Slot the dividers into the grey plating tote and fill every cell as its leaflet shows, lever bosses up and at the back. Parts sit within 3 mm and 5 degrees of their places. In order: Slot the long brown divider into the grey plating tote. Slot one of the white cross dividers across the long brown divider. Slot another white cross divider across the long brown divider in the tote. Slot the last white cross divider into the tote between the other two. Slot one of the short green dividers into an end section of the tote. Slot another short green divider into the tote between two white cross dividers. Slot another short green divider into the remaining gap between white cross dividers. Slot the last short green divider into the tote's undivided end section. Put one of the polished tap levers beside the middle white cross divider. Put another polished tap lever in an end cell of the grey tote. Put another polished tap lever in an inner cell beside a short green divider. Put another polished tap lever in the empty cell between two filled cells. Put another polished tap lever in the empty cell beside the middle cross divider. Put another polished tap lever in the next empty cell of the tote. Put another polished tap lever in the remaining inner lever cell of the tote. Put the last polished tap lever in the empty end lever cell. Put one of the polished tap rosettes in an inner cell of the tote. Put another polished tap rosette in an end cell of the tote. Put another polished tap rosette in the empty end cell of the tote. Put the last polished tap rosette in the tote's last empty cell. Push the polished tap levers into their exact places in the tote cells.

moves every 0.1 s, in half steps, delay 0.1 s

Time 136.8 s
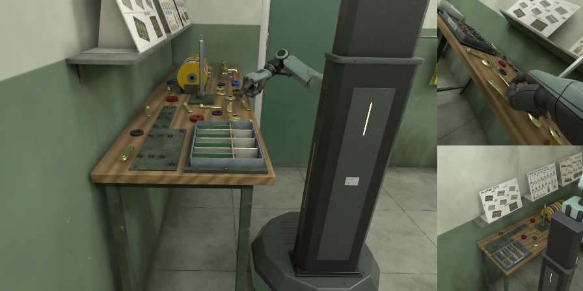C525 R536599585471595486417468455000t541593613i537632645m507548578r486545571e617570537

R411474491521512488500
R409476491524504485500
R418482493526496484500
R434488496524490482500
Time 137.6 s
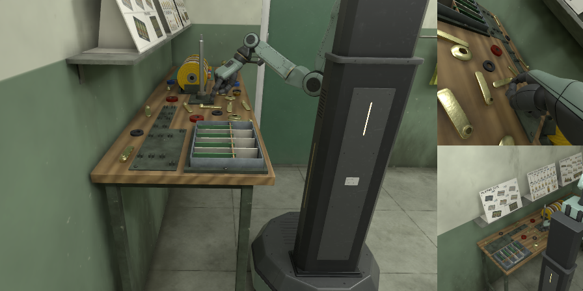C525 R508593583492599515413500451000t541593613i537632645m507548578r486545571e601568547

hold
R501506502
R503514503
R504518505
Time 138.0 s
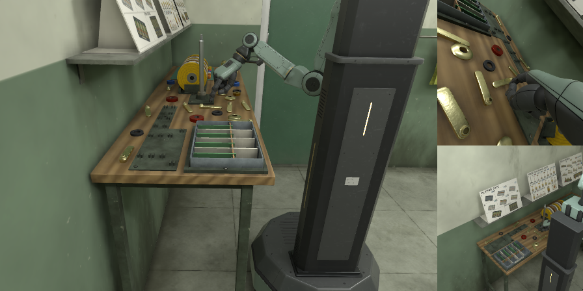C525 R508593584491598515414500450000t541593613i537632645m507548578r486545571e601568547

R504520505
R502522499
R501520492
R500512482
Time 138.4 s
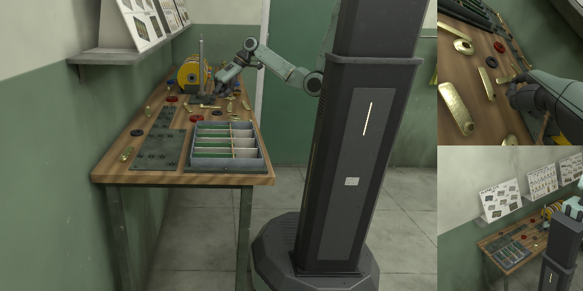C525 R508598584491598515414500450000t541593613i537632645m507548578r486545571e602568546

R501504473
R501500473
R500498479500500500500
R501500483
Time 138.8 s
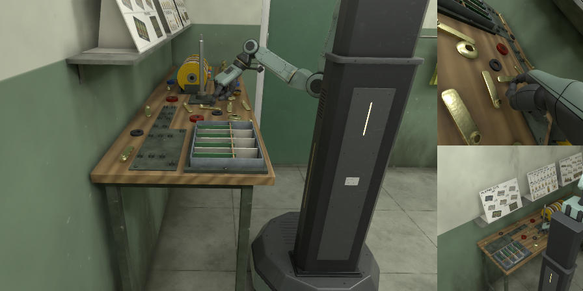C525 R508599579491598516413500450000t541593613i537632645m507548578r486545571e605569544

R500500487
R499496496
R500490503
R501484504
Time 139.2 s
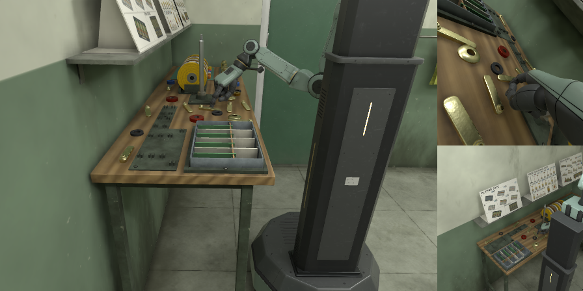C525 R508599577491598515413500450000t541593613i537632645m507548578r486545571e606569543

R501480504
R500478503
R500478500
hold
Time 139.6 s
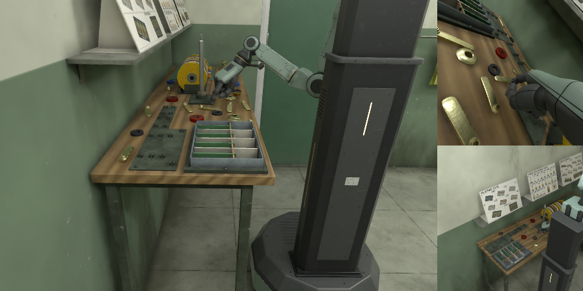C525 R508595578491598515413500450000t541593613i537632645m507548578r486545571e604569544

R500496500
hold
hold
R490500482498500501500
R481498461497500503500
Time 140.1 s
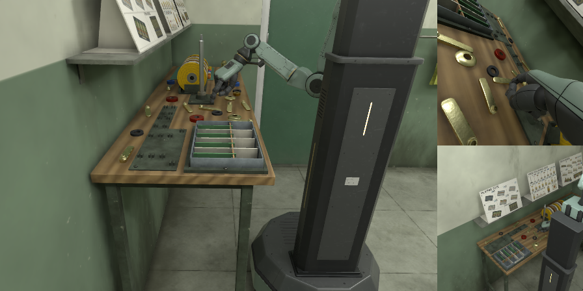C525 R509593577491598515413500450000t541593613i537632645m507548578r486545571e604569544

R474498441495500504500
R468496425493500504500
R458496407491500505500
R452496394492500506500
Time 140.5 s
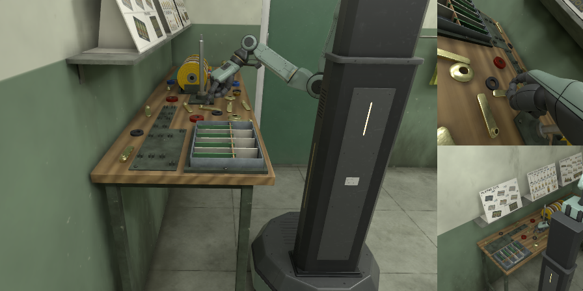C525 R503593565489599512413496450000t541593613i537632645m507548578r486545571e604569542

R450496388491500508500
R449496386491500508500
R449496386490500506500
R449496386490500506500
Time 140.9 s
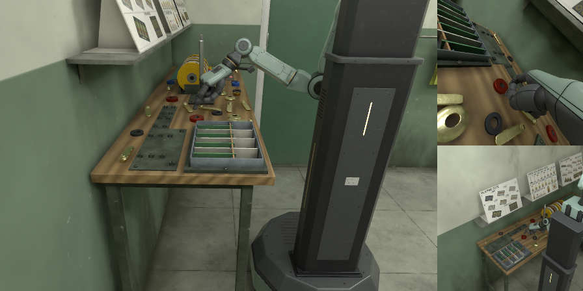C525 R491592541485599507413490451000t541593613i537632645m507548578r486545571e602569538

R447498388491500505500
R446498386493500504500
R446498386496500501500
R446500386496500498500
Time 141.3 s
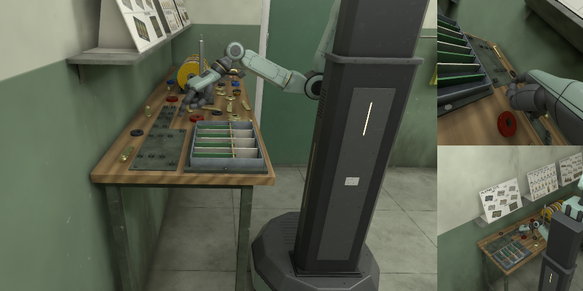C525 R480592516483599501414486452000t541593613i537632645m507548578r486545571e594567534

R446500386496498498500
R445502384496498495500
R445502384499500493500
R445502384499500493500
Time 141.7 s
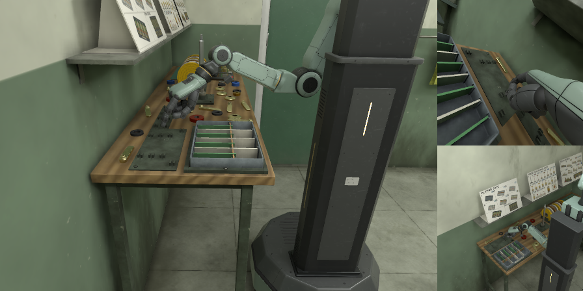C525 R468592491487599499413488451000t541593613i537632645m507548578r486545571e580563527

R445502387499498493500
R446502392501498492500
R450502401501498492500
R457502411500498494500
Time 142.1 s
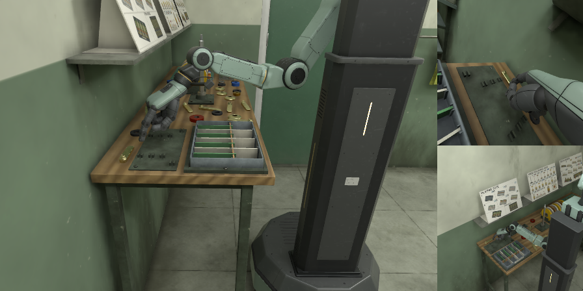C525 R456593466494600500413495451000t541593613i537632645m507548578r486545571e563551514

R465502427499500496500
R471500441497500497500
R479500460499500498500
R486498478500500500500
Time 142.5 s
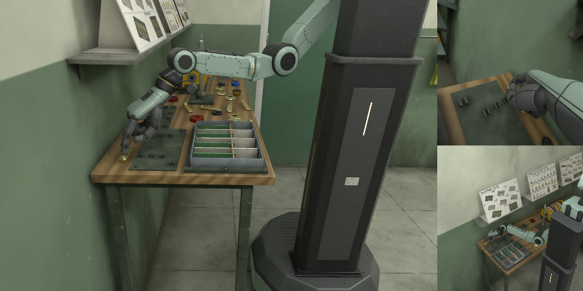C525 R449594450499600500413500450000t541593613i537632645m507548578r486545571e550538504

R494498490
R497500497
hold
hold
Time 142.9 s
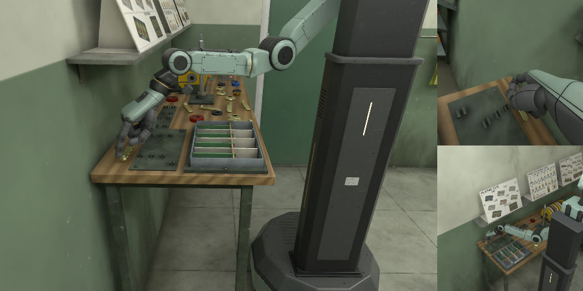C525 R446594446500600500413500450000t541593613i537632645m507548578r486545571e548534501

hold
hold
R501506502
R500514503
R500522503
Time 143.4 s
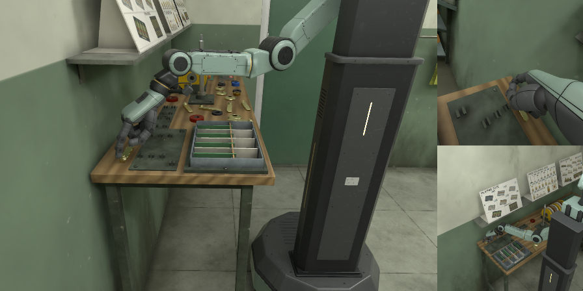C525 R446595446500600500413500450000t541593613i537632645m507548578r486545571e548535501

R501524504
R502520514
R501512523
R501504526
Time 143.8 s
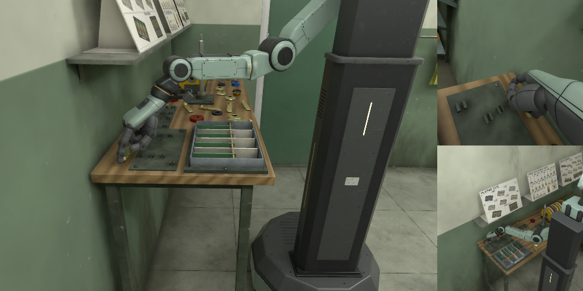C525 R446599448500600500413500450000t541593613i537632645m507548578r486545571e548535502

R501502526
R501502520
R499500514
R500496506
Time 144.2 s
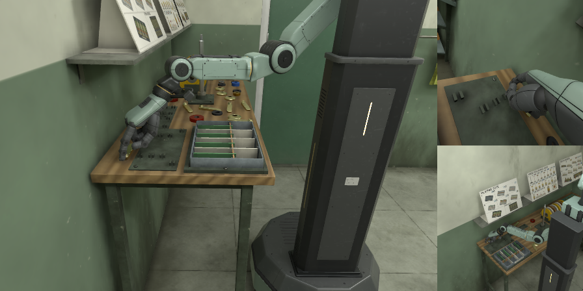C525 R446600452499600500413500450000t541593613i537632645m507548578r486545571e549538505

R500492500i499499500
R502484496
R500478494
R500478497
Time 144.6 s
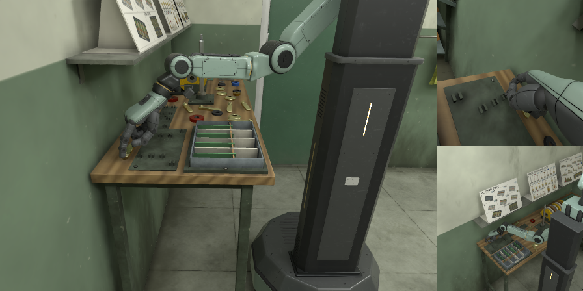C525 R446597453499600500413500450000t541593613i536631645m507548578r486545571e549538505

R500478500
R500486500i501500500
hold
hold
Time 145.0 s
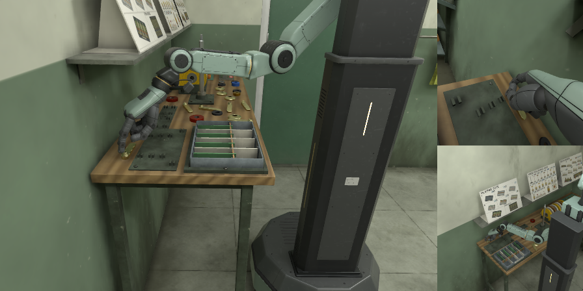C525 R446594452499600500413500450000t541593613i537631645m507548578r486545571e549538505

R500500500496510498500
R500500500490520498500
R500502503486528499500
R500504503483538499500
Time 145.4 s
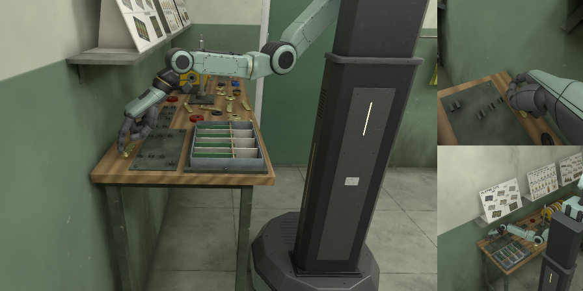C525 R446594452500600495409499459000t541593613i537631645m507548578r486545571e550538505

R500504503479548497500
R498504501476554497500
R500504503477552498500
R500504503479546500500
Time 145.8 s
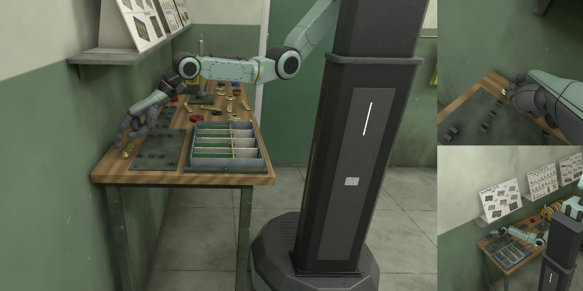C525 R446595452499598481401497490000t541593613i537631645m507548578r486545571e555543506

R501504502483538499500
R500502500487530497500
R500502500492520499500
R500502500494512500500
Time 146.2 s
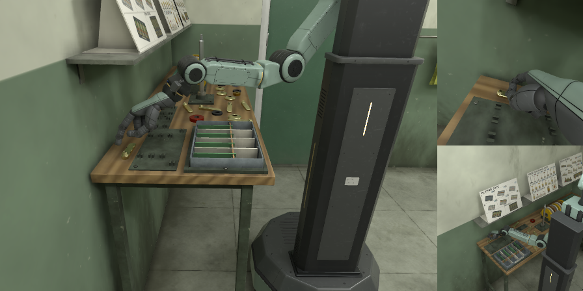C525 R445595452492594468403499523000t541593613i537631645m507548578r486545571e558545505

hold
hold
R501504502
R504510502
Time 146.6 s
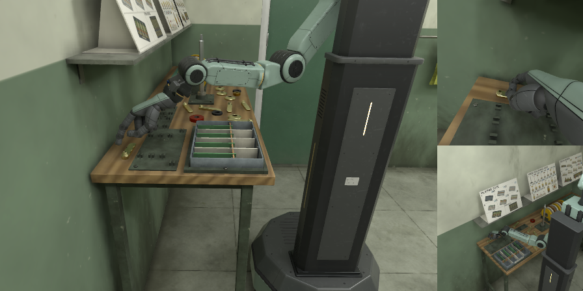C525 R445595452491594467403500526000t541593613i537631645m507548578r486545571e558545505

R504516502
R504520502
R504520502
R508518501
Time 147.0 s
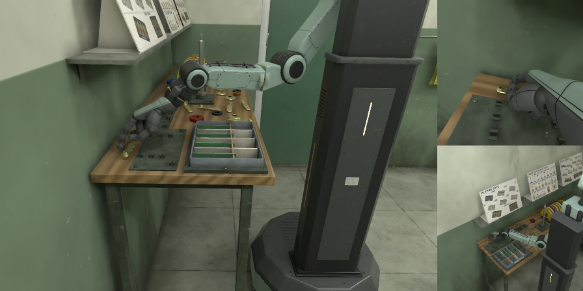C525 R446599452491594467403500526000t541593613i537631645m507548578r486545571e559546505

R513510500
R516504500
R516500500
R511500501i499500500
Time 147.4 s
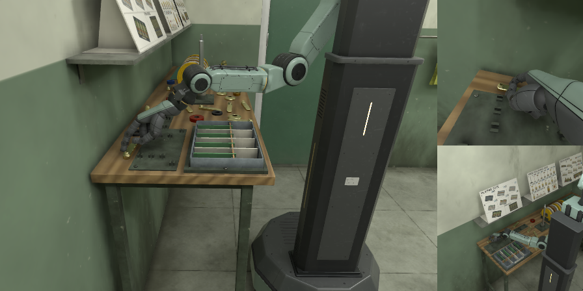C525 R449601452491594467403500526000t541593613i538632645m507548578r486545571e561548506

R504496499
R499492498
R496486501
R496480501
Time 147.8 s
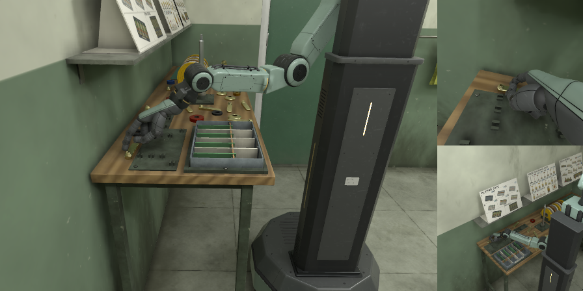C525 R449600452491594467403500526000t541593613i537632645m507548578r486545571e562549506

R497476500
R500478500
R500486500
hold
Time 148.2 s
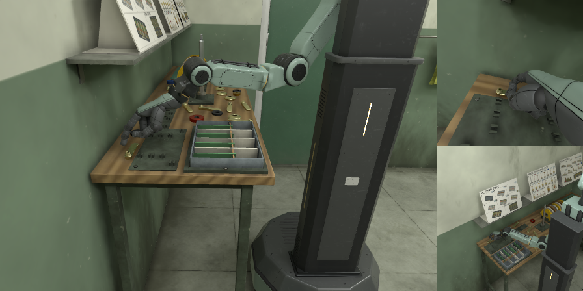C525 R449596452491594467403500526000t541593613i537632645m507548578r486545571e562548506

hold
hold
R500500518502496506500
R497500539505490512500
R496500561506486516500
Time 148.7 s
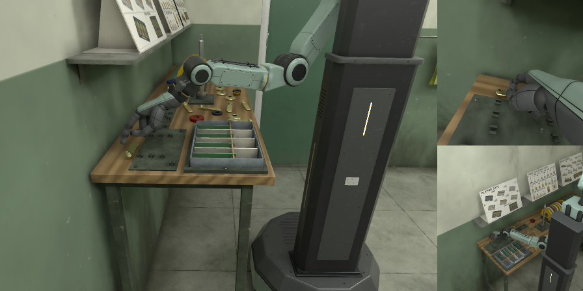C525 R449595454490594468403498525000t541593613i537632645m507548578r486545571e562549507

R493498576508482522500
R492502596510478528500
R491502607511474532500
R494500605510474531500
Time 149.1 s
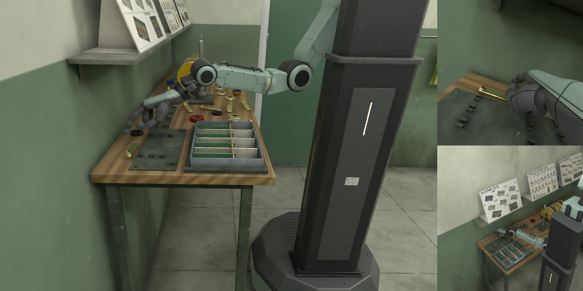C525 R447595470479594472402481510000t541593613i537632645m507548578r486545571e569556517

R493500595509478526500
R491502586511480522500
R490502584513480518500
R489502583513482518500
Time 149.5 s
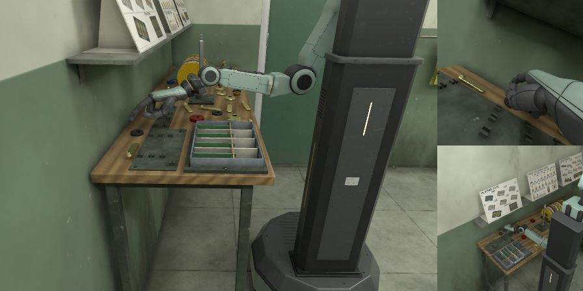C525 R445595492465590474408461490000t541593613i537632645m507548578r486545571e576561528

R488500586516482516500
R488500591517480511500
R484500597521478509500
R480502603525478508500
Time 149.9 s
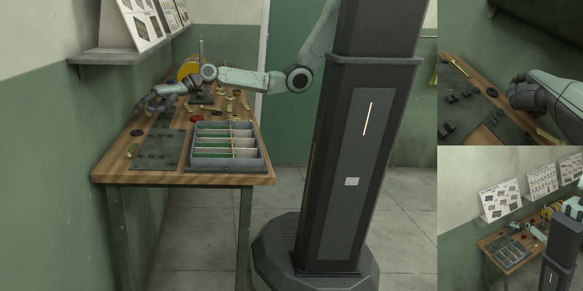C525 R442595511458588479416453473000t541593613i537632645m507548578r486545571e576561535

R478500607529478504500
R476498611533478499500
R476498609535480494500
R477498597533484493500
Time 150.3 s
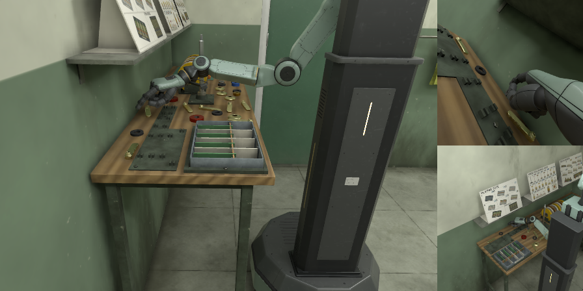C525 R437595535458590491424459449000t541593613i537632645m507548578r486545571e567556544

R478500586532486491500
R483500569526490494500
R487498553519492495500
R493498535515496496500
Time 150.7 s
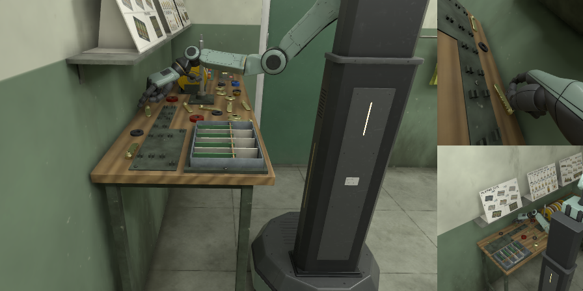C525 R433595555462592507429476434000t541593613i537632645m507548578r486545571e556547552

R495498519509498498500
R499500508
R500500503502500499500
hold
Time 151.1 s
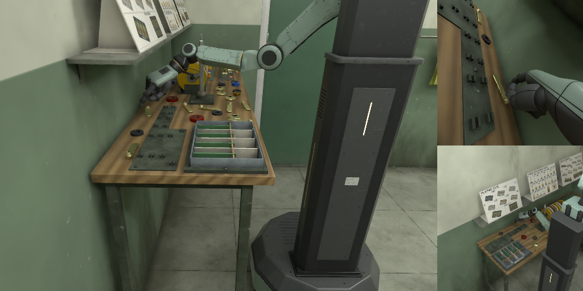C525 R432595561464592512431482430000t541593613i537632645m507548578r486545571e553544554

hold
R500506500
R501512502
R503518503
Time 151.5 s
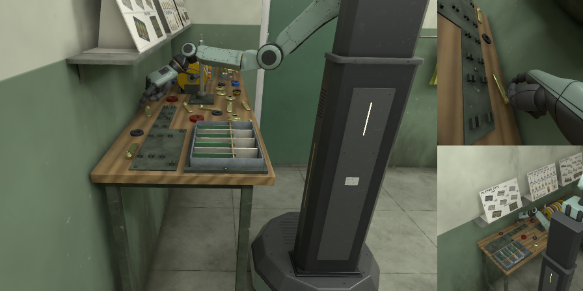C525 R432596561464593513430483430000t541593613i537632645m507548578r486545571e553544554

R504522505
R508522506
R512518505
R521510506
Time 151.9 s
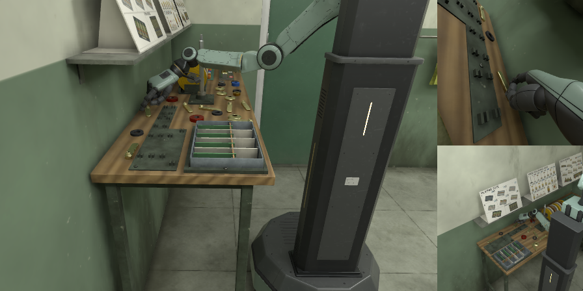C525 R433600562465593513430483430000t541593613i537632645m507548578r486545571e553544554

R528502505
R528500505
R522500505i501499501
R515500506
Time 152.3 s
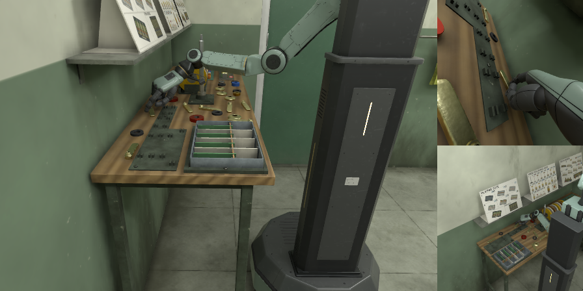C525 R438602563464592513430483430000t541593613i536633645m507548578r486545571e558548554

R513502503i501498501
R506498500i500499500
R500492500
R494484500i500499500
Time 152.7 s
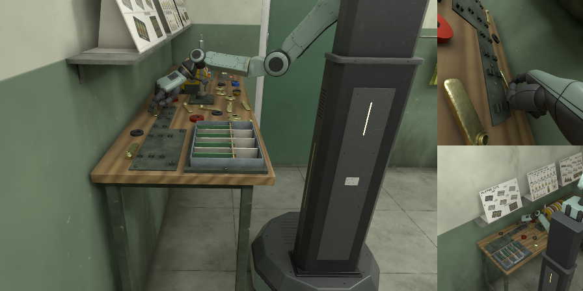C525 R440602563464593513430483430000t541593613i537632645m507548578r486545571e561550554

R494478500
R497476500
R500478500i500501500
R500486500
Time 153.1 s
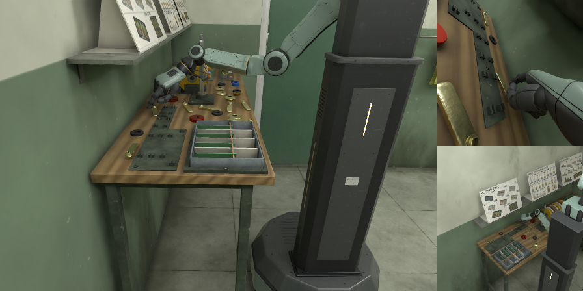C525 R440597563464593513430483430000t541593613i537631645m507548578r486545571e560550554

hold
hold
hold
R505494481506508500500
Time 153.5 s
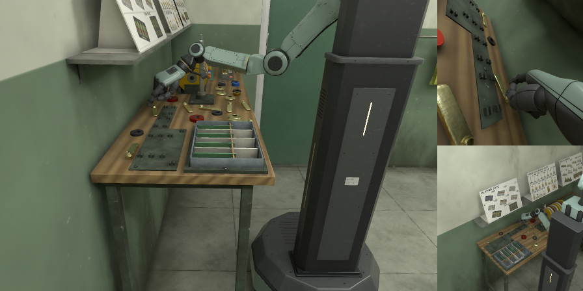C525 R440596563464593513430483430000t541593613i537632645m507548578r486545571e560549554

R509488461510518499500
R513484444513526500500
R514478436516532500500
R513478432518534500500
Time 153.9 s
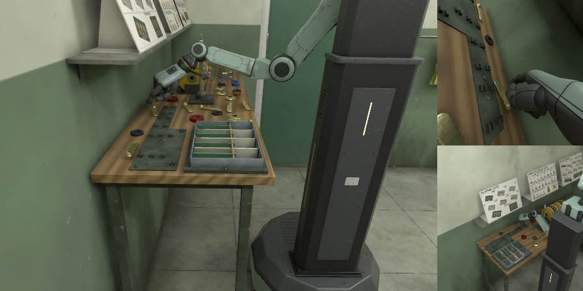C525 R442593555468591525421488440000t541593613i537632645m507548578r486545571e564554547

R512478433520534499500
R513480434520534499500
R512478433520534499500
R512478430520534499500
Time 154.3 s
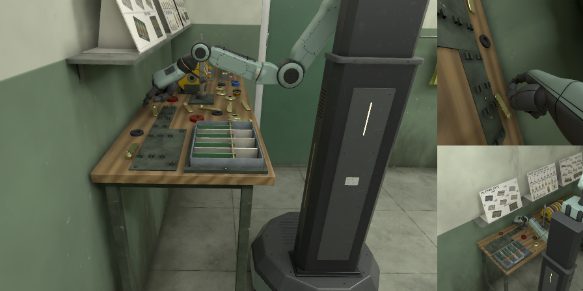C525 R445588541477587544408495462000t541593613i537632645m507548578r486545571e568557535

R512478430520536499500
R514478426523538499500
R514474417524544498500
R515472415524546498500
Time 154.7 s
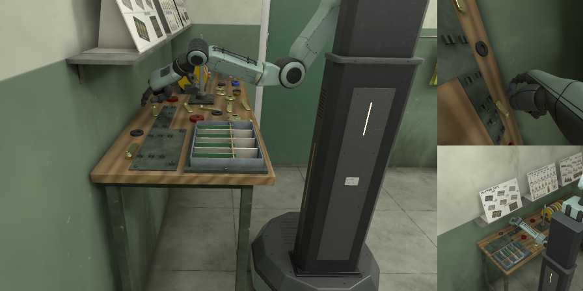C525 R448583526493579562401500489000t541593613i537632645m507548578r486545571e564554522

R513474422523540499500
R512478433520534499500
R509482445516526497500
R506486461512520498500
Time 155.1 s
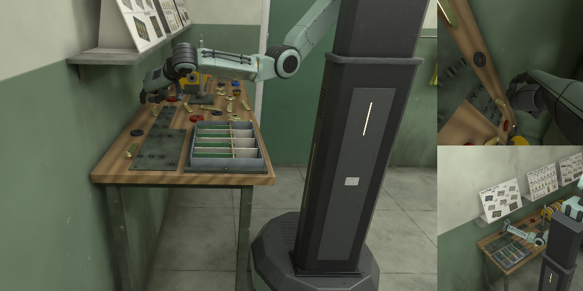C525 R452577511513568572402499518000t541593613i537632645m507548578r486545571e554542505

R505492478
R502496493
hold
hold
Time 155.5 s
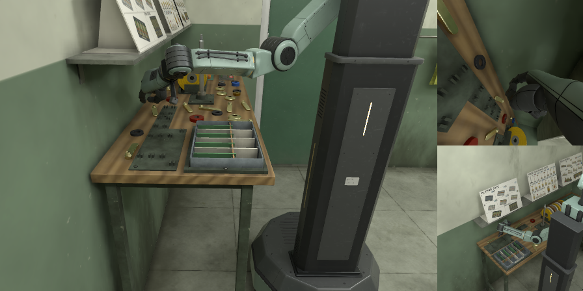C525 R453576507518565574403499525000t541593613i537632645m507548578r486545571e549534499

hold
B507500500
B520500500
R501500504500502500500 B534500501
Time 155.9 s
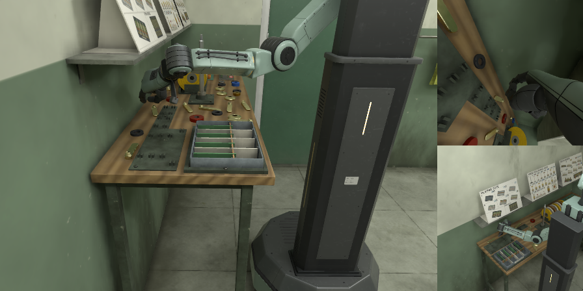C525 R452576508518565574403499524000t541593613i537632645m507548578r486545571e549534500

B543500501
B546500501
B543500501
B534500501
